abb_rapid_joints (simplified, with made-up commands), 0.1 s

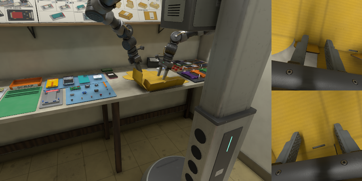R joints 57 20 -94 81 -53 -20 51, 478 -74 38, 5 28 -96, 100 -2 4, 64. L joints 74 21 -114 85 -40 -3 63, 513 89 95, 1 -36 -93, -100 -3 0, 32. Torso joints 887. Base. Camera -470 547 463, 82 -36 -44, -40 -92 1
T_ROB_R: MoveAbsJ [57.2,19.8,-94.2,81.4,-52.5,-20.3,51.5], v10, fine, tool0;
T_ROB_R: g_MoveTo 64.4;
T_ROB_L: MoveAbsJ [74.4,21.2,-113.7,84.8,-40.1,-2.5,62.9], v10, fine, tool0;
T_ROB_L: g_MoveTo 31.9;
Set_torso [887.3];
Set_base [0.0,0.0,0.0];

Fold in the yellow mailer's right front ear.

T_ROB_R: MoveAbsJ [56.1,26.9,-95.5,92.6,-53.3,-28.1,53.4], v500, fine, tool0;
T_ROB_R: g_MoveTo 51.3;
T_ROB_L: MoveAbsJ [72.9,16.8,-113.3,88.4,-43.2,-9.3,69.0], v300, fine, tool0;
T_ROB_L: g_MoveTo 47.7;
Set_base [-0.1,0.0,0.0];
